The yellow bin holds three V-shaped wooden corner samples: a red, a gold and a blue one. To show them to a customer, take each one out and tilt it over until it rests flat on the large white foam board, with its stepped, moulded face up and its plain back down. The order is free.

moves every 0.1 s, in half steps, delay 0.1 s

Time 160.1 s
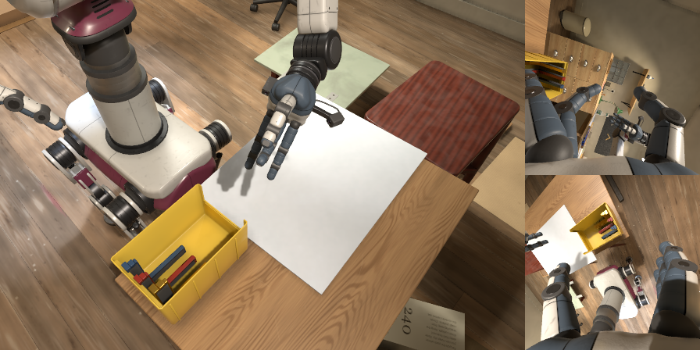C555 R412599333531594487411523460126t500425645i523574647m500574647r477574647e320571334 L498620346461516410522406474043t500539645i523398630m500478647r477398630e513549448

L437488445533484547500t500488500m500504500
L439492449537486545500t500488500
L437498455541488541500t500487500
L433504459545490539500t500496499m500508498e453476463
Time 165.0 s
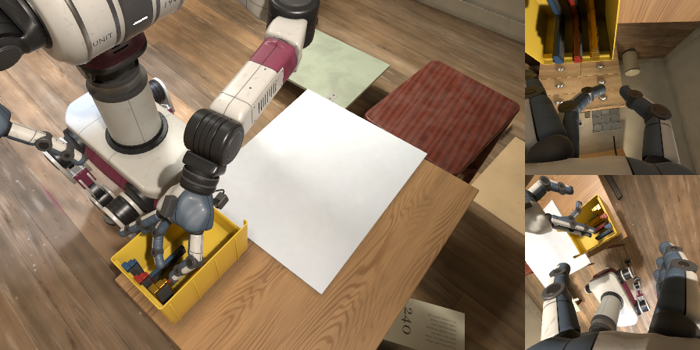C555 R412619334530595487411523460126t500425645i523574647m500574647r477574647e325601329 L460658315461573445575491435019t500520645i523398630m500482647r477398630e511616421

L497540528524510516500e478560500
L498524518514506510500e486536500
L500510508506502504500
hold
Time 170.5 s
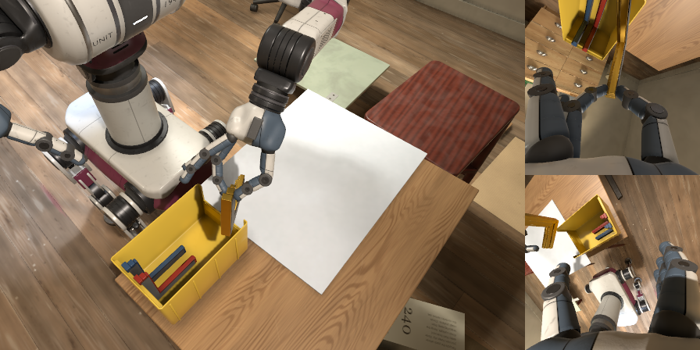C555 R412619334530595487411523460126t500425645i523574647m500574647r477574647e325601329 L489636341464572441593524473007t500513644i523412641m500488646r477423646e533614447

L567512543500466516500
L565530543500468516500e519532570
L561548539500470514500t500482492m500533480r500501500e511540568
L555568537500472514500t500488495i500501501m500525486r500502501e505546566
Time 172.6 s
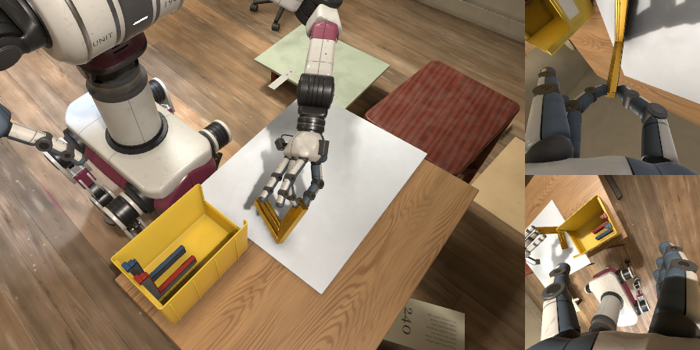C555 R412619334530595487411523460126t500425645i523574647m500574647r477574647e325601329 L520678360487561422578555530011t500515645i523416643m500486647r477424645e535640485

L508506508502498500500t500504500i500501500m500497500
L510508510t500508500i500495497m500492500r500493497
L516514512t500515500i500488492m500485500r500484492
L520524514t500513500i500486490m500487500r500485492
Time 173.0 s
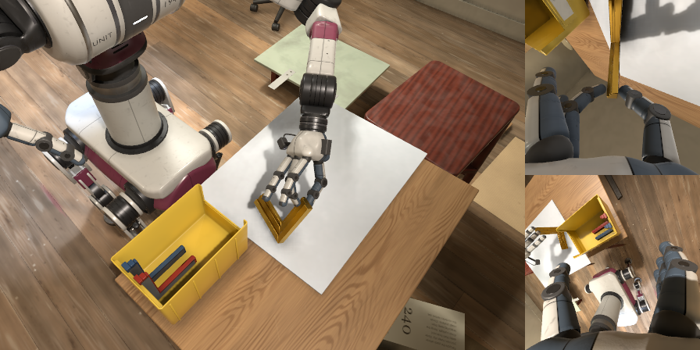C555 R412619334530595487411523460126t500425645i523574647m500574647r477574647e325601329 L522680362488562422578555531026t500523645i523411640m500479647r477417642e535640487

L524534516i500490492r500484490
L526542518i500492494r500488492
L524546516i500493494r500491493
L518548512
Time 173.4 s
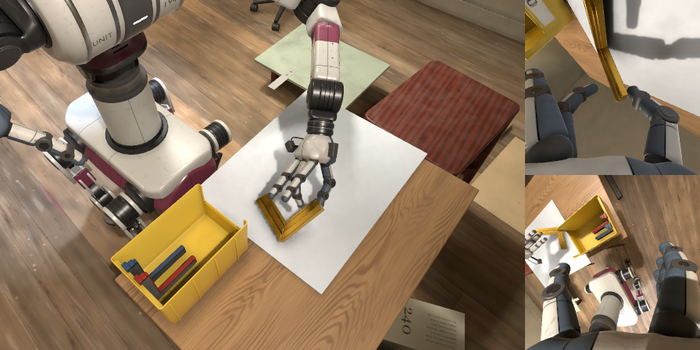C555 R412619334530595487411523460126t500425645i523574647m500574647r477574647e325601329 L527688366487562422578555531044t500532645i523401632m500470647r477400632e534641490

L514544508r500497497
L510536506
L510524508
L514516510
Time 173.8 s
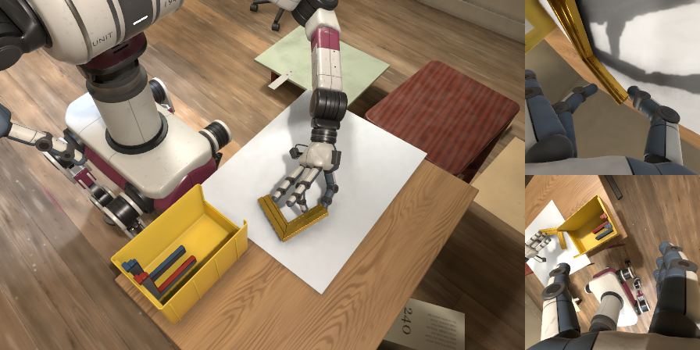C555 R412619334530595487411523460126t500425645i523574647m500574647r477574647e325601329 L530696368487562422578555531044t500532645i523398630m500470647r477401632e533643491

L516506512
L516502512
L514500508
L508500506
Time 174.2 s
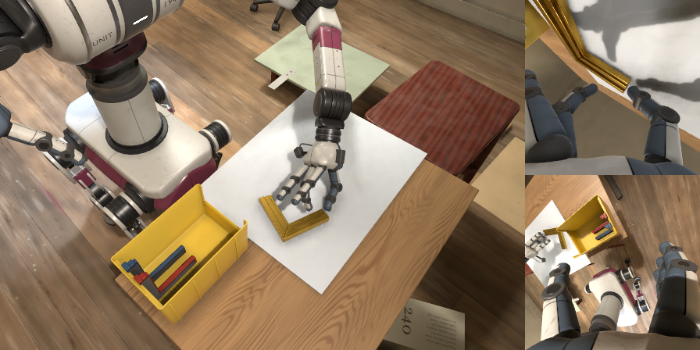C555 R412619334530595487411523460126t500425645i523574647m500574647r477574647e325601329 L533696370487562422578555531044t500532645i523398630m500470647r477401632e533642492

L504500502
hold
hold
hold
L500482504500504498500t500491500m500509500r500497497
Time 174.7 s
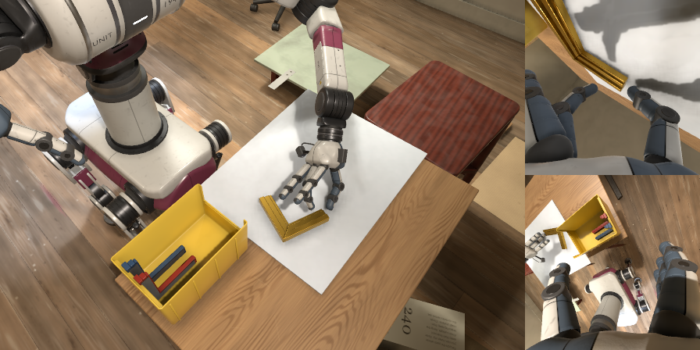C555 R412619334530595487411523460126t500425645i523574647m500574647r477574647e325601329 L534697370488562422578555531044t500532645i523398630m500470647r477401632e533642492

L498464508500508494500t500497499m500505499
L490444506502514490500t500487497i500503502m500519495r500499499
L472434499504522488500t500495500i500499499m500506500r500497497e514474498
L444438481504526486500i500499499
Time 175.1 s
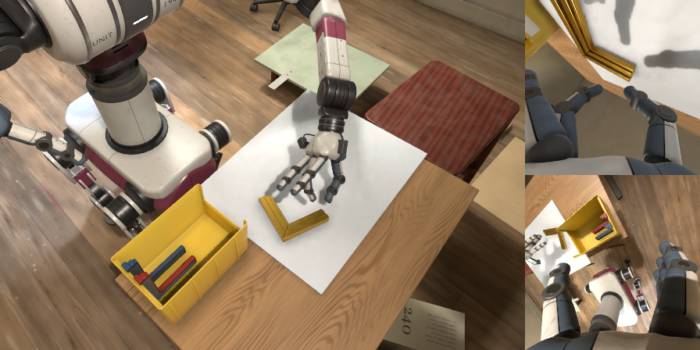C555 R412619334530595487411523460126t500425645i523574647m500574647r477574647e325601329 L531686371484563424584549523021t500523644i523400631m500483645r477402633e536637494

L419450464504528484500t500498501m500498502r500496496
L407454456502528484500t500496499m500506498
L403458454502530484500t500487495i500505504m500521491r500499499
L401460454502530484500t500498499i500499500m500504499r500496496
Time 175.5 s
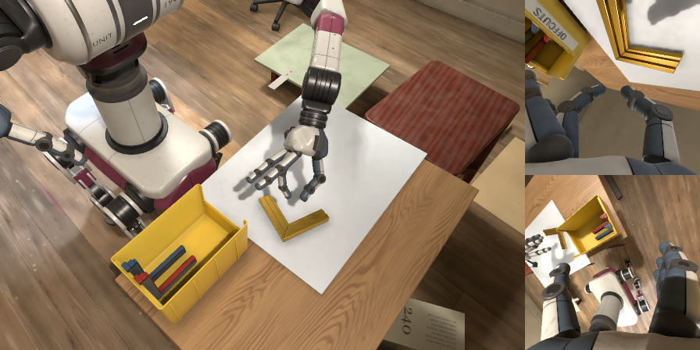C555 R412619334530595487411523460126t500425645i523574647m500574647r477574647e325601329 L515677364478567429591540509018t500521644i523398630m500485645r477402633e537635486

L401462454502530486500t500493498i500503503m500508497r500498498e495492424
L401464454500530486500t500504503i500497498m500488505r500493494
L401466454500530486500
L399468452500532486500r500494495
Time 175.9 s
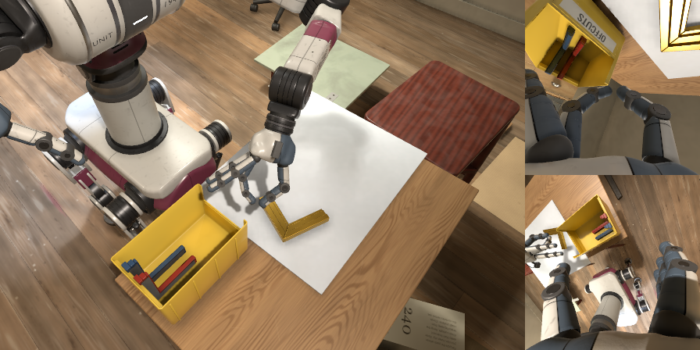C555 R412619334530595487411523460126t500425645i523574647m500574647r477574647e325601329 L491669354470571436595528485013t500517644i523398630m500486645r477399631e536631466

L399470452498532486500r500498498
L399472454498532488500
L399474454498532488500t500501500e464484409
L399476452498532488500
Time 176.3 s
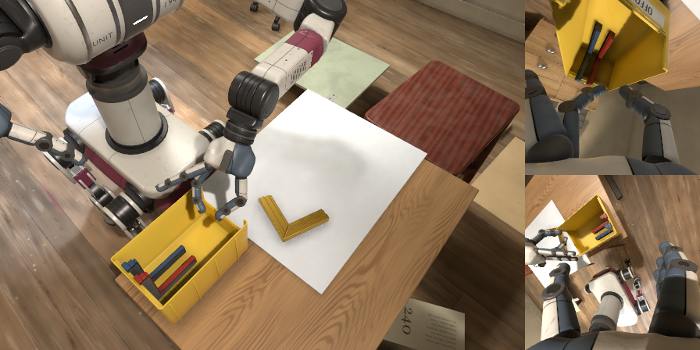C555 R412619334530595487411523460126t500425645i523574647m500574647r477574647e325601329 L469662344462573444591518463019t500519645i523398630m500482647r477397629e530627447

L399480452496532488500
L409488454496532490500
L419502458496530490500
L439520461496528492500
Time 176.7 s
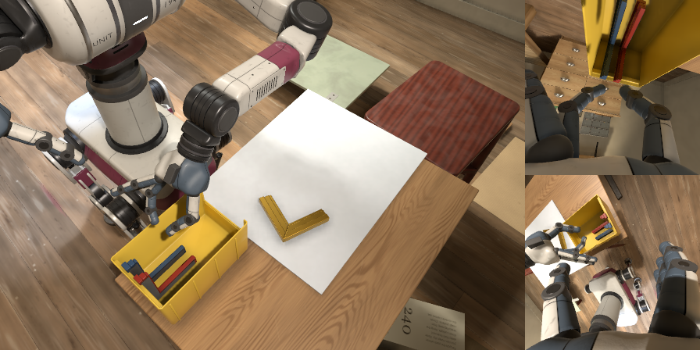C555 R412619334530595487411523460126t500425645i523574647m500574647r477574647e325601329 L449660335456576452581510442019t500520645i523398630m500482647r477397629e518623430

L457534467496524494500
L474532478496518496500
L486520486496512496500
L496510494
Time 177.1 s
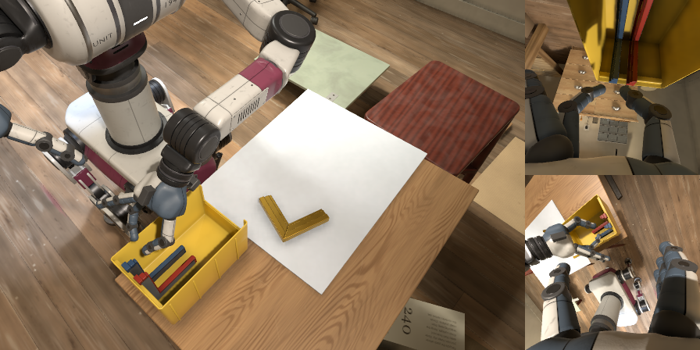C555 R412619334530595487411523460126t500425645i523574647m500574647r477574647e325601329 L442666330452576456572506431019t500520645i523398630m500482647r477397629e511625424

L498504498
hold
hold
L500502500
L498506498
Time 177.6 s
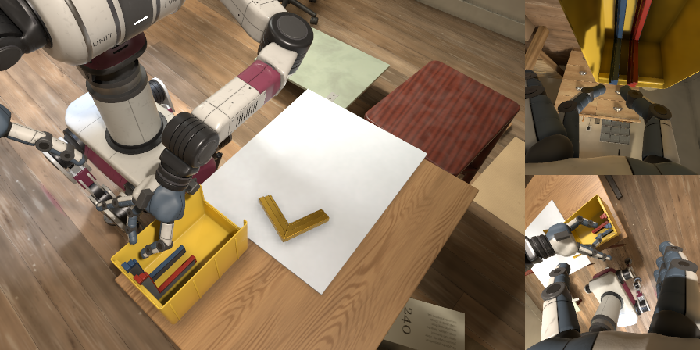C555 R412619334530595487411523460126t500425645i523574647m500574647r477574647e325601329 L442667330453576456572505431019t500520645i523398630m500482647r477397629e511625424

L494512494
L490518490
L488522488
L486522486
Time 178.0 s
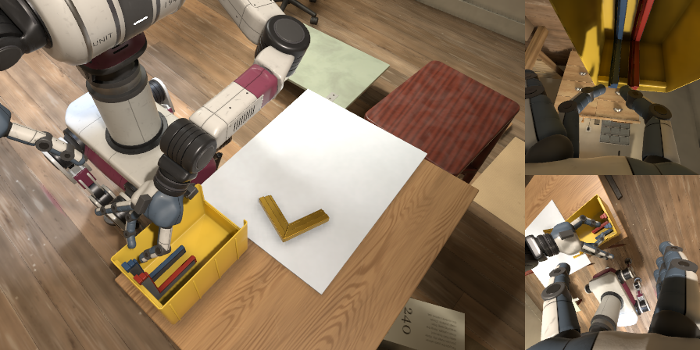C555 R412619334530595487411523460126t500425645i523574647m500574647r477574647e325601329 L440670328452576456572505431019t500520645i523398630m500482647r477397629e508627422

L488520486
L488520490
L490514494
L496510496
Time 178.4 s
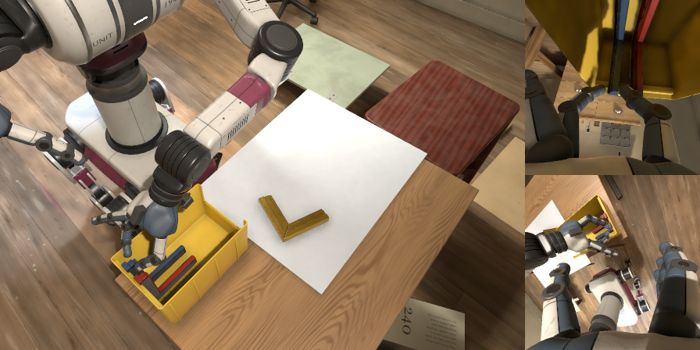C555 R412619334530595487411523460126t500425645i523574647m500574647r477574647e325601329 L438674326452576456572505431019t500520645i523398630m500482647r477397629e505629420

hold
hold
hold
Lt500495500m500505500
hold
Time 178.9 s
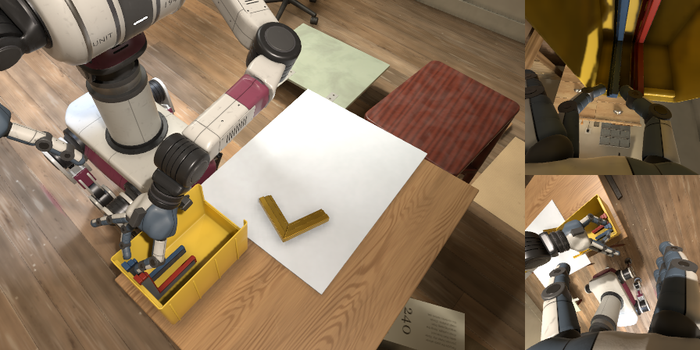C555 R412619334530595487411523460126t500425645i523574647m500574647r477574647e325601329 L438675326453576456572505431018t500519645i523398630m500483647r477397629e505629420

Lt500495500m500505500
L498500500t500495500m500505500
Lt500495498m500507497r500501501
Lt500486494i500502502m500522489r500505504
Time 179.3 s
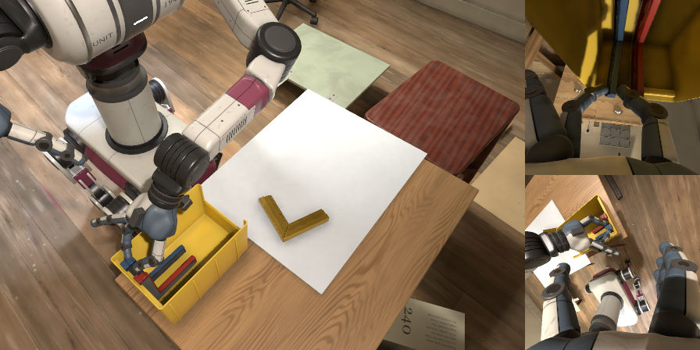C555 R412619334530595487411523460126t500425645i523574647m500574647r477574647e325601329 L438675326453576456572505431010t500515645i523398630m500487647r477397629e505629420

Lt500477487i500505504m500535478r500506505
Lt500474485i500508506m500538475r500506505
L502492500t500474485i500507506m500538475r500506505
L504480502t500475486i500506505r500506505
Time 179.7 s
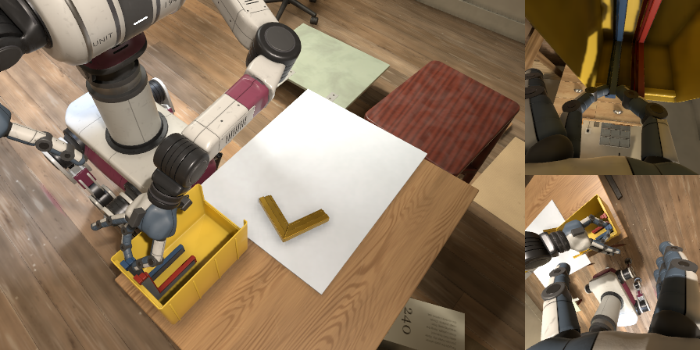C555 R412619334530595487411523460126t500425645i523574647m500574647r477574647e325601329 L438674326453576456572505431007t500513644i523405636m500488646r477404635e505629420

L508460508i500507504r500507505
L514436516r500507504
L518414520e528464509
L520402522i500498499r500506503
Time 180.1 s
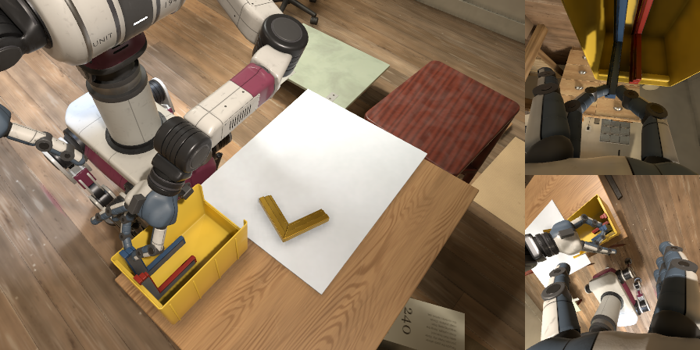C555 R412619334530595487411523460126t500425645i523574647m500574647r477574647e325601329 L440662328453576456572505431007t500513644i523415643m500488646r477412640e510623422

L520400522r500507504
L520402522
L516418518r500506503
L512442512
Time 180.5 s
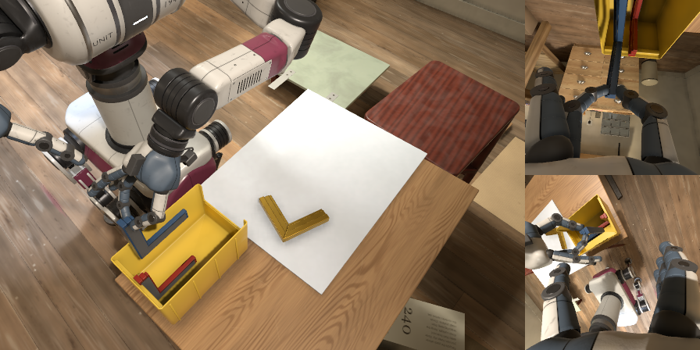C555 R412619334530595487411523460126t500425645i523574647m500574647r477574647e325601329 L444642333453576456572505431007t500513644i523412640m500488646r477419644e515613424

L506468506
L502488504
hold
hold
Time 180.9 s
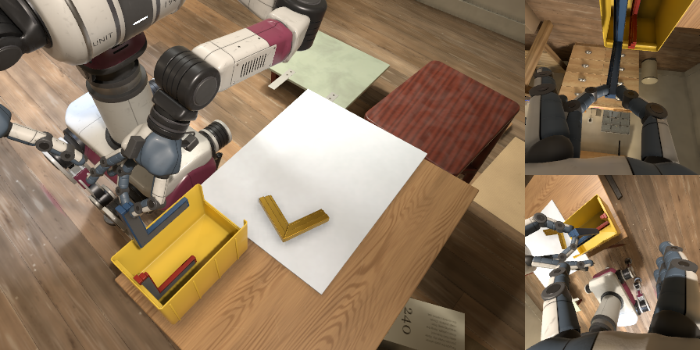C555 R412619334530595487411523460126t500425645i523574647m500574647r477574647e325601329 L445638334453576456572505431007t500513644i523411640m500488646r477421645e516611424

hold
L512504506502496502500
L526506516504490504500
L551512533504482506500
L569516545504474506500
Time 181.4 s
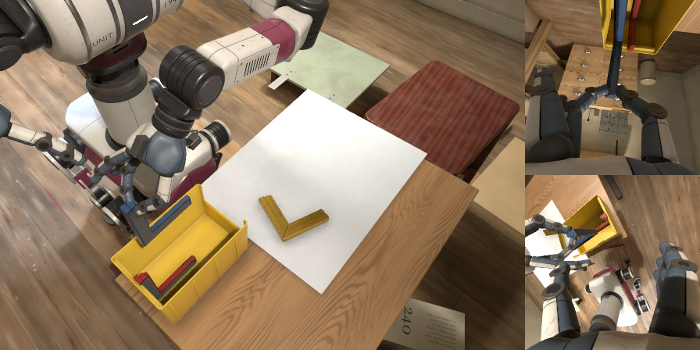C555 R412619334530595487411523460126t500425645i523574647m500574647r477574647e325601329 L449639336453576455575508435007t500513644i523411640m500488646r477421645e521612429

L583522554506468508500
L587522558506466510500e552524585
L589526558506466510500e548528589
L589528558506466510500e542524591
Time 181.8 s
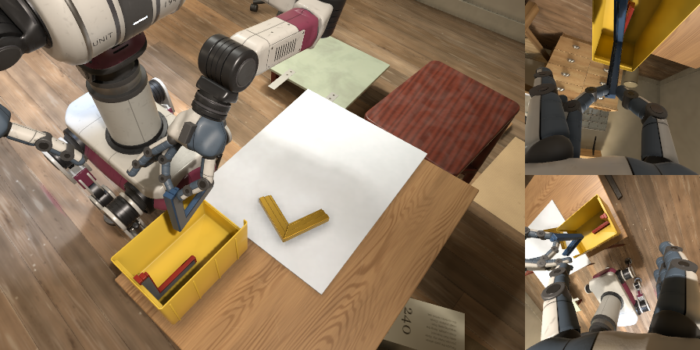C555 R412619333530595487411523460126t500425645i523574647m500574647r477574647e325601329 L467643347460575447588515454007t500513644i523411640m500488646r477421645e532616446

L587530558504466510500e536522593
L587530558504466510500e528522595
L587532556504466512500
L587534556502466512500
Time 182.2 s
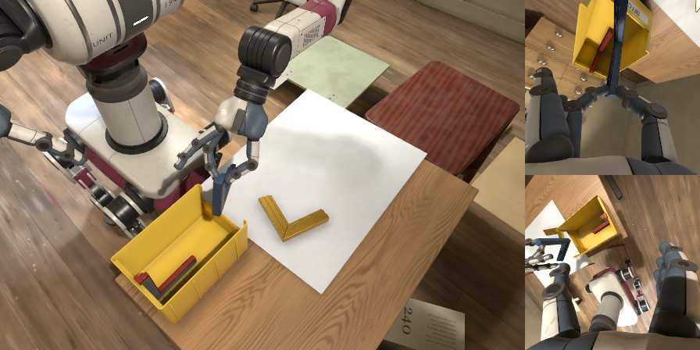C555 R412619334530595487411523460126t500425645i523574647m500574647r477574647e325601329 L486649359469574440595523478007t500513644i523411640m500488646r477421645e539621466

L585536556500468512500
L585536556500468514500
L585538554500468514500
L585540554500468514500
